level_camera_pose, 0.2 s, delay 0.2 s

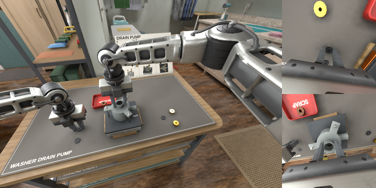R -90 339 315, 0 100 0, 97 0 25, 33. L -284 444 264, 0 100 0, 97 0 25, 23. Base. Camera 466, 0 67 74, 100 0 0
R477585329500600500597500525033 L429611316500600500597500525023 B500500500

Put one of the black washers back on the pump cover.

R477585329500600500597500525000 L429607316500600500597500525018
